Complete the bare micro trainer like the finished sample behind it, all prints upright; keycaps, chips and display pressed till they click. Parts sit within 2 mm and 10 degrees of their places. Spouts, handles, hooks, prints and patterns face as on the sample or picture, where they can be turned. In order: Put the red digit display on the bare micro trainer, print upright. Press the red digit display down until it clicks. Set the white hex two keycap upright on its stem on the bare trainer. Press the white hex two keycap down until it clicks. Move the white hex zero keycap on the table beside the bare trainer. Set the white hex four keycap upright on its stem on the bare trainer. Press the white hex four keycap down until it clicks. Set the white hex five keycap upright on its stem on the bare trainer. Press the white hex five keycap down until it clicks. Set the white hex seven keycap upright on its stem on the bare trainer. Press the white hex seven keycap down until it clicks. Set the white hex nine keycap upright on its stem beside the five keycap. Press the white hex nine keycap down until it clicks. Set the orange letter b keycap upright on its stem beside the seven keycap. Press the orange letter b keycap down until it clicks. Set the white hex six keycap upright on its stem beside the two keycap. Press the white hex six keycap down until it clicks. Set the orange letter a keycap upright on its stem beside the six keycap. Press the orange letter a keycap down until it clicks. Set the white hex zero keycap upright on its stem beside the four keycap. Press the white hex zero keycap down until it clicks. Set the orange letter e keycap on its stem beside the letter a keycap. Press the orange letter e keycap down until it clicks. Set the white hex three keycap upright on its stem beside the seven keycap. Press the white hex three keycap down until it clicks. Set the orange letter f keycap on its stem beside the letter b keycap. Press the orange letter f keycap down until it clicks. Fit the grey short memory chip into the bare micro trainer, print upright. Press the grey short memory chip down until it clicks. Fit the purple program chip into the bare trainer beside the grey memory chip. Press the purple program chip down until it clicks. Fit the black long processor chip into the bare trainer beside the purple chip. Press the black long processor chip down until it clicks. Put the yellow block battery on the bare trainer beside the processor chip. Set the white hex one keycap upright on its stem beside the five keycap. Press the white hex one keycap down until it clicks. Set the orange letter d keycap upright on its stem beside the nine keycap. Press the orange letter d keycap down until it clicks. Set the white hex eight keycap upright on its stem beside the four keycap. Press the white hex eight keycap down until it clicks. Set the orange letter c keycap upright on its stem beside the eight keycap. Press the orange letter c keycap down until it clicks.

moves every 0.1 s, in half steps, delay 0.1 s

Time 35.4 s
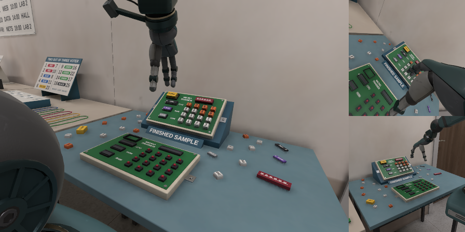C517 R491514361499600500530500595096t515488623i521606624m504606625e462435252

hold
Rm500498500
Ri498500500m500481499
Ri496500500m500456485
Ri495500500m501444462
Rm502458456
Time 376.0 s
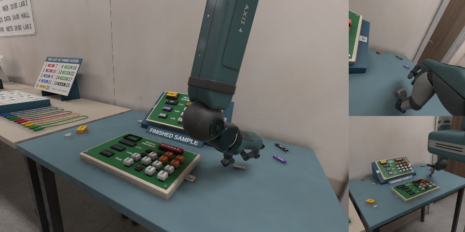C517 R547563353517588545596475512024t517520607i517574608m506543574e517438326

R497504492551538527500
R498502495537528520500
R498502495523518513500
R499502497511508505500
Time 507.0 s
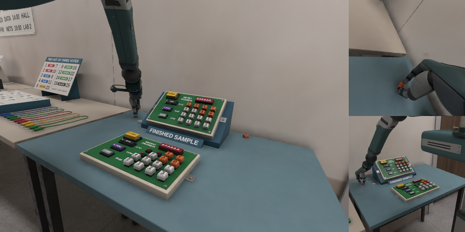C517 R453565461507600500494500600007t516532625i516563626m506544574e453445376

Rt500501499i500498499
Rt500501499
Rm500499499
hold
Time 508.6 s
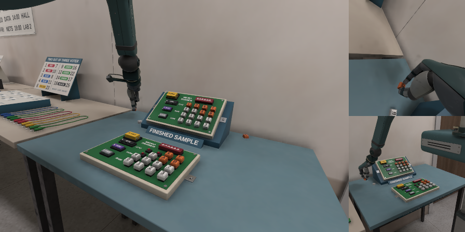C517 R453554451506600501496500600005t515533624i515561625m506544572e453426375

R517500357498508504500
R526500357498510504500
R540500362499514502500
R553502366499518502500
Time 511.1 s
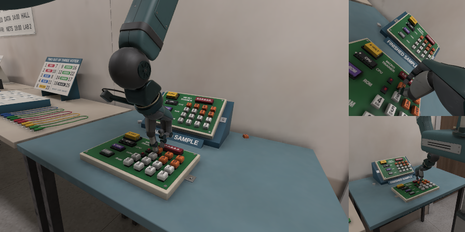C517 R490557357501600499554500584004t515533624i515561625m506544572e497423360

hold
hold
Ri500499500
Ri500499500
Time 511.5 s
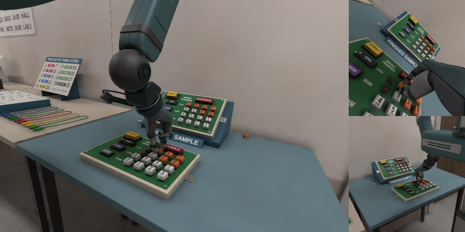C517 R490558357501600499554500584004t515534624i515562626m506544572e497424360

Rt500498500i500502500
Rt500495500i500504500
Rt500487500i500511499m500500501
Rt500485500
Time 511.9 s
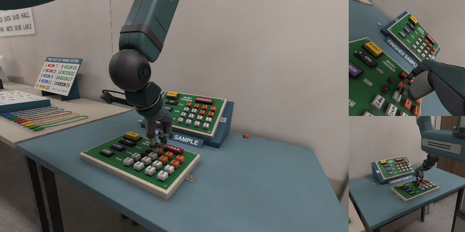C517 R490558357501600499554500584006t515534624i515564626m506544572e497424360

Rt500483501i500506500
Rt500483501m500500501
Rt500483502
Rt500482502m500500501
Rt499481502
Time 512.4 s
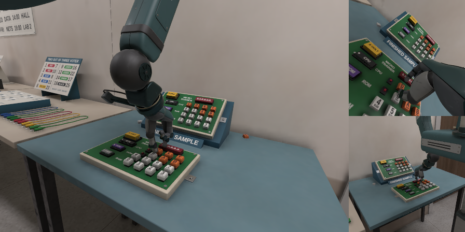C517 R491558358501600500554500584015t516528622i516571625m506543574e497423360

R495500496t499480502i499500500
R497496496t499479502
R497492496t499479502
R493488492499506506500t499481502
R490484489502518514500t500503501
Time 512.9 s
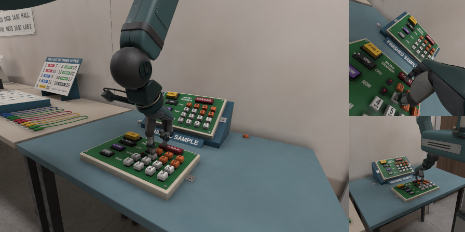C517 R490557358501600499554500584026t515517624i515572625m506543574e496422360

R486486482502530523500t500512500
R483494476500536527500t501514499
R485502480501528521500
R492506489499514511500
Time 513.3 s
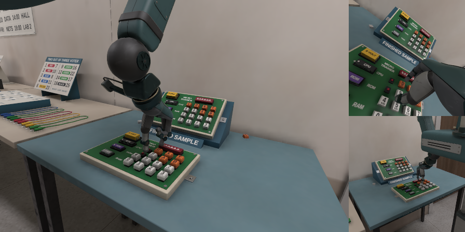C517 R487554355487599501568508573025t515517625i515572625m506543574e497419359

R497514496t500502500
R500520500500500500500
R500524500
R500526500i500502500
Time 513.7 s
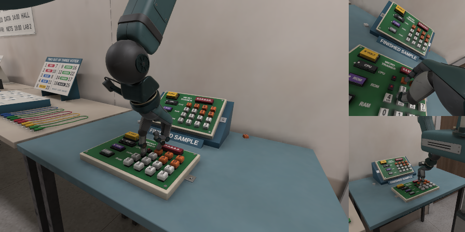C517 R486556353483599502572511569021t515521624i515570625m506543574e497421359

R498528499i500503501
Ri500505502
Ri500507503
Ri499509503
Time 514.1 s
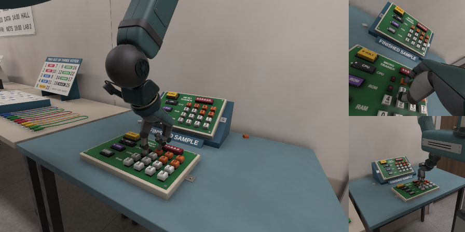C517 R487557354485599504572508569019t515522624i516566623m506543574e498423359

Ri499510503
Ri499511503
Ri499512504
R493514497t500502500i499506502
R493500497i499504502m500500499
R494488499t500503499i499502500
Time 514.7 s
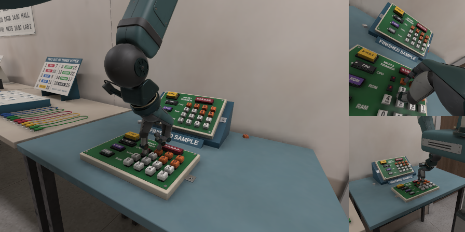C517 R487557354485599505572508569019t515522624i516567624m506543574e498423359

R497478501t500502500
R497466507497496501500t500502500i500499500m500500499
R493458519498492499500i500499500
R486462547498478495500m500500501
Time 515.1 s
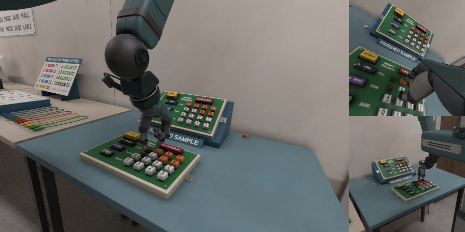C517 R486553354483599502571511569017t515525624i515570625m506543573e496417359

R475476579499460488500i500499500m500500501
R466490608497444483500
R460498625499440479500t500501500
R458500630500440478500i500499500m500500499
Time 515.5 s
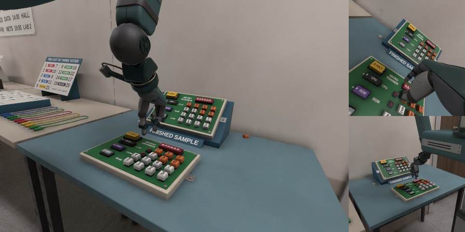C517 R483547365489599498557508582016t515525624i515569625m506543573e485407362

R457500632502442477500
R457500632502444477500i500499500m500500501
R456500630502448477500
R456500630504450478500
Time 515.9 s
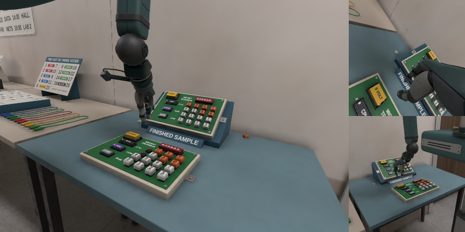C517 R475547394508600497514502599015t516526624i515569625m506543573e470406367

R457500628505454476500
R457504626507456477500
R456510623507460477500
R462526606504468482500
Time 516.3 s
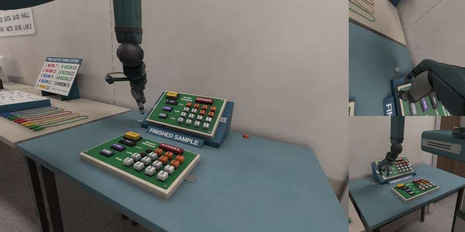C517 R467547421525597505481500598015t516526624i515568625m507543574e461410370

R473548580503480490500
R483558549502492496500
R492550525
R497530507502500501500
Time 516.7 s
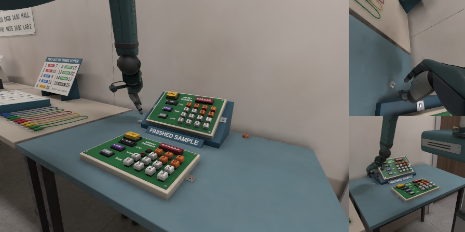C517 R462555438532594511465501594015t516526624i515568625m507543574e456422374

R497514501
R498504499
hold
hold
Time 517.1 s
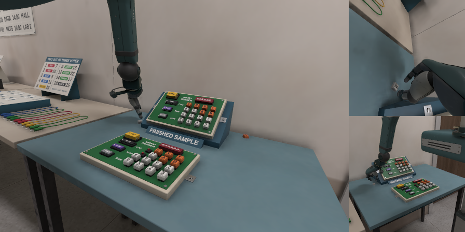C517 R461559440532594512465500594015t516526624i515568625m507543574e456427375

hold
R500506500502496496500
R500514500503492493500
R498524499504490491500
R498530499503490493500
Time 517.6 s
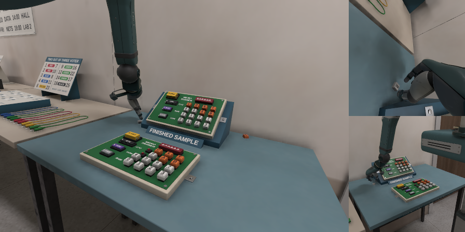C517 R461561440534593514463500593015t516526624i515568625m507543574e456428375

R500528500503494495500
R500518500
R500508500
hold
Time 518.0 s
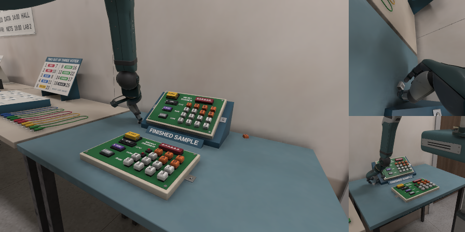C517 R461566440537591517459500591015t516526624i515568625m507543574e455433376

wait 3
R500500500t500505500i500495500
hold
Ri500495500
Rt499504500i500495500
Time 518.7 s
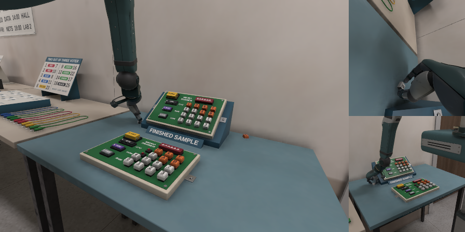C517 R461566440537592517459500591012t516528624i515566625m507543574e455434376

Rt499504500i500495500
Ri500495500
Rt500501499i500498499
Rm500500499
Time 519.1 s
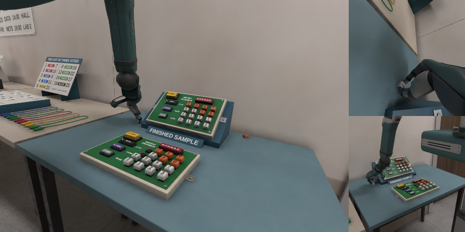C517 R461566440537592517459500591005t515532625i515561626m507543574e455434376

hold
Rt501501500m500500498
hold
hold
